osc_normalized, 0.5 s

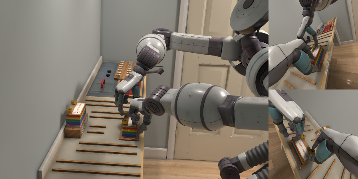R 694 139 80, -1 4 -100, 82 57 1, 14, tips 24 34 153, 23 81 155, 9 55 87. L 641 251 68, 13 -26 -96, -56 78 -29, 17, tips 22 -32 153, 23 -84 155, 9 -54 93. Base. Camera 616 1489 681, 3 -94 -35, -100 -5 4

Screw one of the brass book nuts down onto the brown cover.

[0.000, 0.000, 0.000, 0.000, 0.000, 0.000, 0.99, -0.067, 0.090, -0.002, 0.075, -0.087, -0.009, 0.000, 0.000, 0.000, 0.000, 0.000, 0.000, 0.000, 0.000, 0.000, 0.73, 0.000, 0.000, 0.000, 0.000, 0.000, 0.000, 0.000, 0.000, 0.000, 0.000, 0.000, 0.000]
